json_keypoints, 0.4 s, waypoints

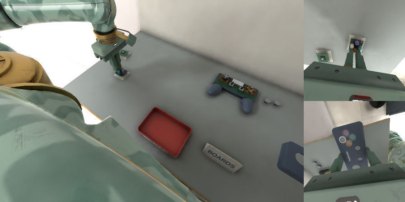R 385 -205 106, -1 1 -100, -100 -8 1, 65. L 343 410 33, 1 -1 -100, -99 -17 -1, 9. Base. Head 42 58. Camera 151 46 397, 39 35 -85, 67 -74 0
{"right": {"points": [385.6, -205.8, 226.1, 427.0, -201.5, 105.8, 342.6, -208.6, 106.4]}, "left": {"points": [341.7, 410.3, 153.5, 328.3, 407.3, 33.4, 356.8, 412.1, 33.6]}, "base": [0.0, 0.0, 0.000], "head": [0.740, 1.017]}

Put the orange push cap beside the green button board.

{"right": {"points": [385.8, -206.1, 226.1, 422.2, -202.2, 105.9, 347.7, -208.4, 106.4]}, "left": {"points": [341.3, 411.0, 153.2, 323.0, 407.1, 33.1, 361.4, 413.6, 33.3]}, "head": [0.739, 1.017]}
